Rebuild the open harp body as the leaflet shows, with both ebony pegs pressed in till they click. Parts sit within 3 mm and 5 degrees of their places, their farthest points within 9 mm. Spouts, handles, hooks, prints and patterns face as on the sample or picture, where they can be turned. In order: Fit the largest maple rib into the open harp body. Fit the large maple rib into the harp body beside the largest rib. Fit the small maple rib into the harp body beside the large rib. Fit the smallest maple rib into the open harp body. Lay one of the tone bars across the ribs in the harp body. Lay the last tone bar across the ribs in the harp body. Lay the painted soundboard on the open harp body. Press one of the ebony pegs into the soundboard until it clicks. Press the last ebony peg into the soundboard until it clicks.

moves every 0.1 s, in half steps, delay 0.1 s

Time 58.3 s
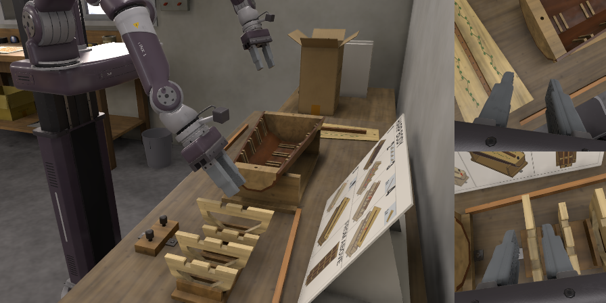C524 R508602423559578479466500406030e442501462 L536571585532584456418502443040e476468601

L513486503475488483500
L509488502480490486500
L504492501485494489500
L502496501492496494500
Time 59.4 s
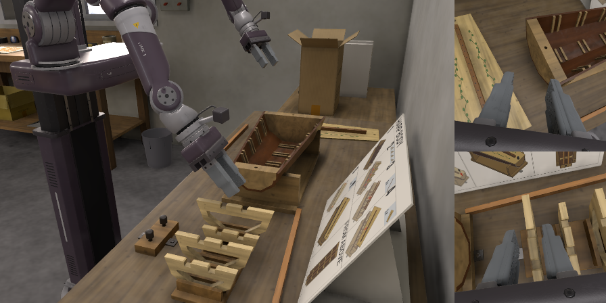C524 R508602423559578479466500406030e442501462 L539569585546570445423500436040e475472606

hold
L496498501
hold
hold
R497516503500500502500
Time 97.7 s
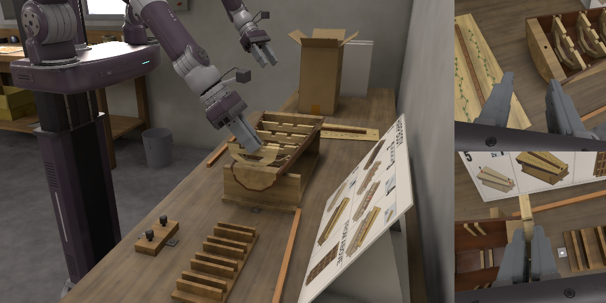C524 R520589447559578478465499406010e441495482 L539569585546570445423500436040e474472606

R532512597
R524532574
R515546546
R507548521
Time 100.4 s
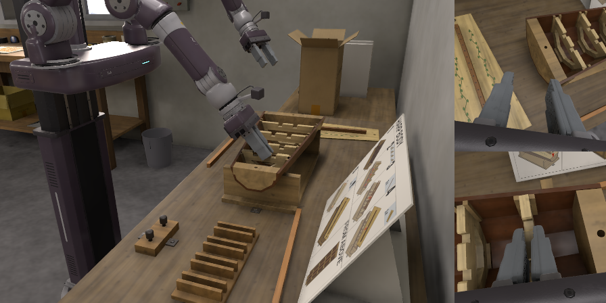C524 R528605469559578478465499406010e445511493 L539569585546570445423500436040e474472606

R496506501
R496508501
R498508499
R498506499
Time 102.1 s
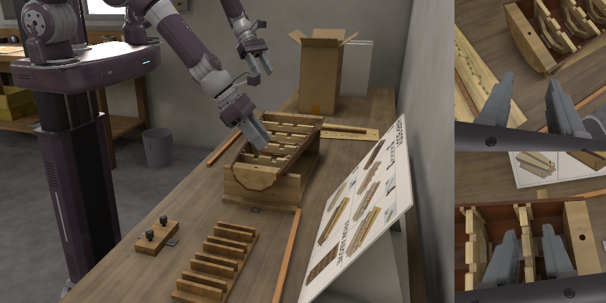C524 R525594467561577481470499405030e441502492 L533578580535573441413501451040e478477605

R435440436499474494500 L452558464511536501500
R435440436499474494500e450456463 L453558466509536504500e514520490
R435440438501472494500e456456462 L453558468509536502500e524538482
R436440440501472494500e459460461 L453558468509536502500e512522491
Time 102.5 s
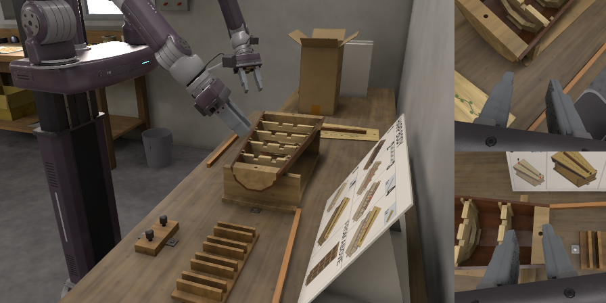C524 R512581454567574492488500401030e428493485 L523590573518577439403503476040e483484603

R439444443499474494500e478480477 L453560468511536501500e527538475
R444450450499478494500 L453558468511536501500
R455462460499482496500 L454558470511536501500
R466472471500486498500 L456556472509536502500
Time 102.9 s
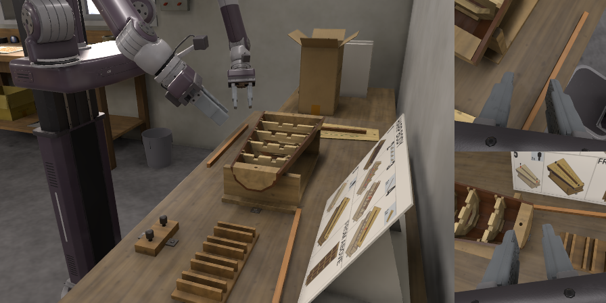C524 R501569443571571505507500400030e419487478 L514603566501581442400503503040e488492598

R482484484 L458554473509532502500
R493494496 L461546477508530500500
L469536483506524501500
L479524489504516501500
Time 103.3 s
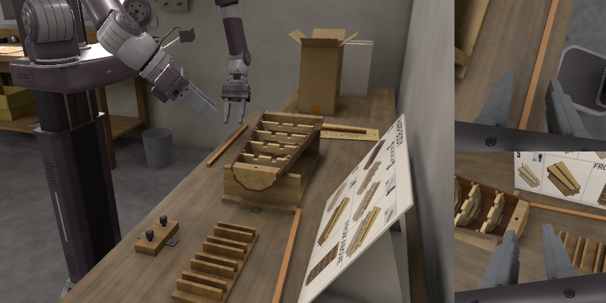C524 R496566439571570509513500401030e417486476 L505615560486585449404500527040e492500591

L488512493
L493504498500502500500
hold
hold
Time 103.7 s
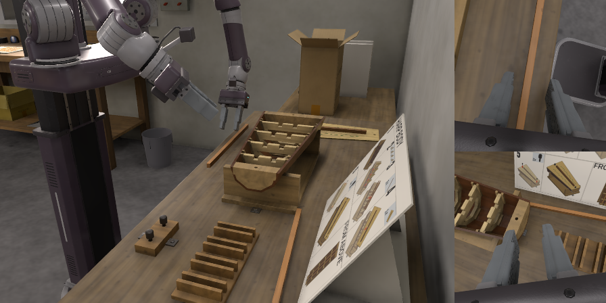C524 R496566439571570509513500401030e417486476 L502618559482586452406499534040e493503588

hold
hold
R499498502
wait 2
R499498502
hold
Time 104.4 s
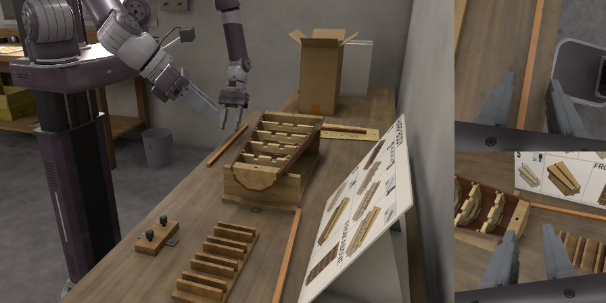C524 R497566439571570509513500401030e417486476 L502618559482586452406499534040e493503588

hold
L499516502
L499534502
R498498500 L499544502
L500542502501500498500
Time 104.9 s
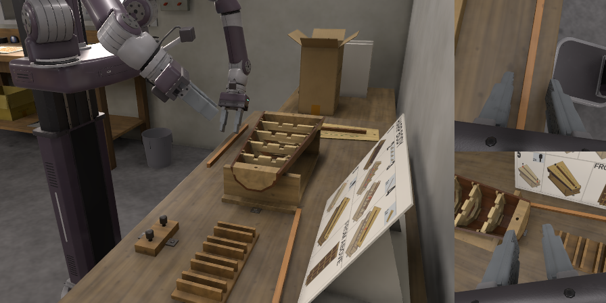C524 R496566439571570509513500401030e417485476 L502622559481586452406499534040e494506588

L500538500
L498530500
L498516500
hold
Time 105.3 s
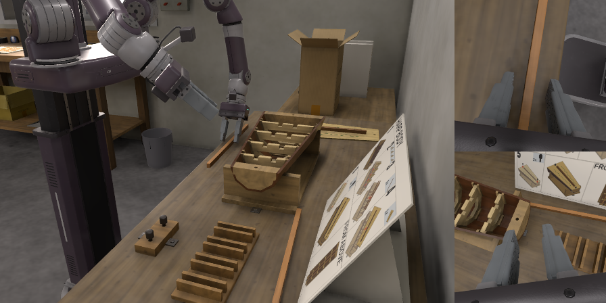C524 R497566439571570509513500401030e417485476 L502630559482586452406499535040e495514588

hold
L498498500500500500460
hold
hold
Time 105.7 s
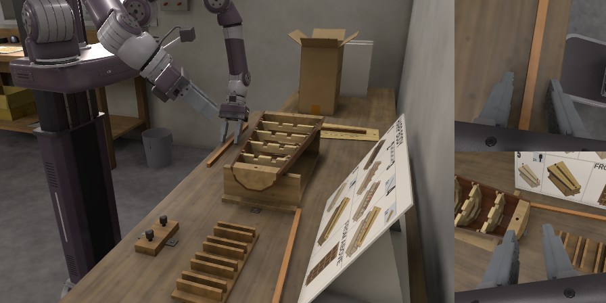C524 R497566439571570509513500401030e417485476 L502631559482586452406500534028e495514588

hold
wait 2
L498470500
L498440500
L498412500
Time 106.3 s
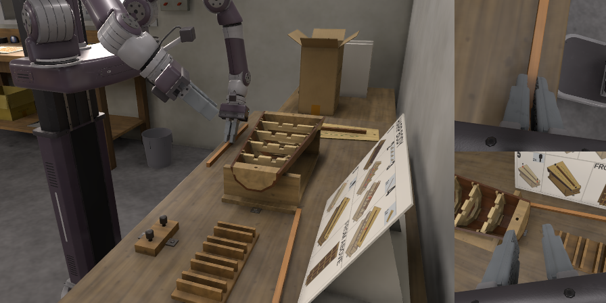C524 R497566439571570509513500401030e417485476 L502629559482586452406500534010e495512588

L498396500
L500386498
R498498500500500498500 L502390491
L513408468
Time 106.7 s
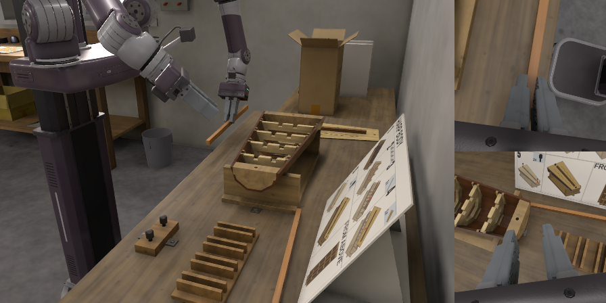C524 R496566439571570509513500401030e417485476 L503609559483586452406500534010e490494588

L525432444
L538462421
L545486407
L548496402
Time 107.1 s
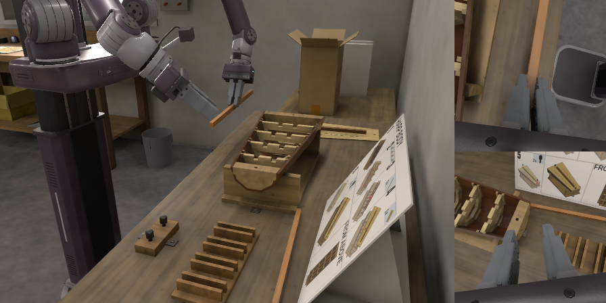C524 R496566439571569509513500401030e417486476 L508595548482586453406499534010e487484581

L548498402
L548498404
L548496404
L548496404
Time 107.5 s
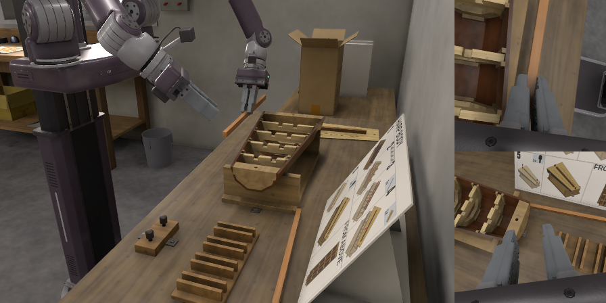C524 R497566439571569509513500401030e417486476 L518595528482586453406499535010e490489569

L548498404
L544502413
L536508427
L522518455
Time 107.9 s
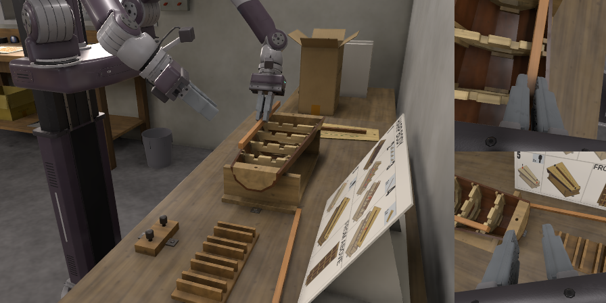C524 R497566439571569509513500401030e417486476 L528595508482586453406499535010e494498559

L511524479
L503518495
L500506502
hold
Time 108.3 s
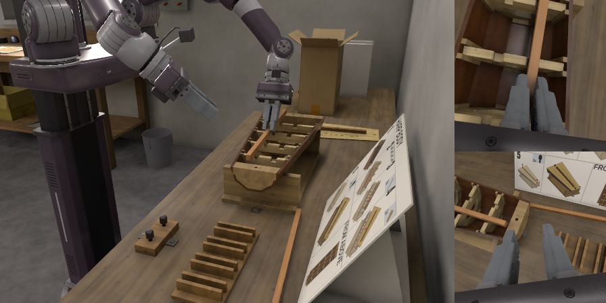C524 R497566439571569509513500401030e417486476 L532599501482586452406500534010e495505555

hold
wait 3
L500496502
hold
L499498502
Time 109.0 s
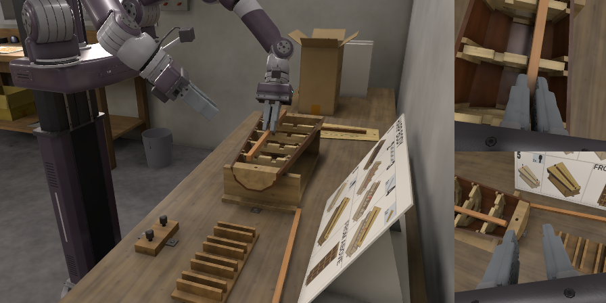C524 R497566439571569509513500401030e417486476 L532599502482586452406500534010e495505555

hold
L499498502
L499500502
L499504502
L499508502
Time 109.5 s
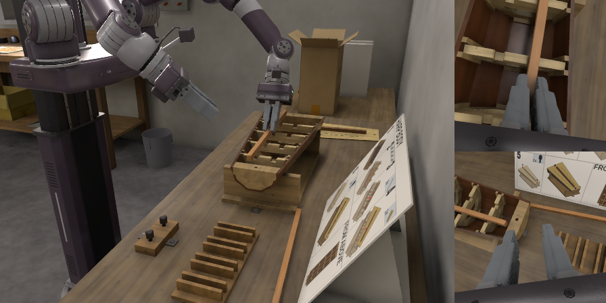C524 R497566439571569509513500401030e417486476 L532599502482586452406500534010e495506555

L499510502
L499510502
L499510502
L499508502
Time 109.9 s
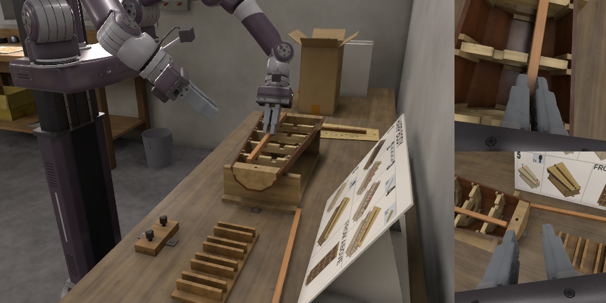C524 R497566439571569509513500401030e417486476 L532602502482586452406500534010e496507555

L499508502
L499508502
L499510502
L499508502500500500516
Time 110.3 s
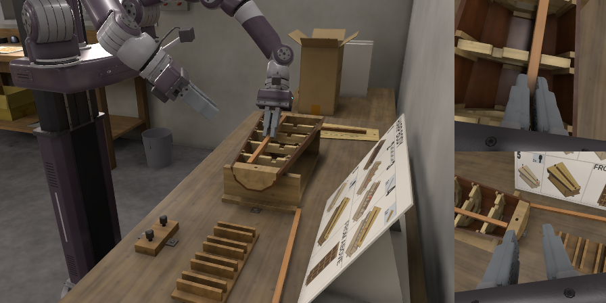C524 R497566439571569509513500401030e417486476 L532604502482586452406500534010e496509555

hold
hold
hold
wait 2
L496480501
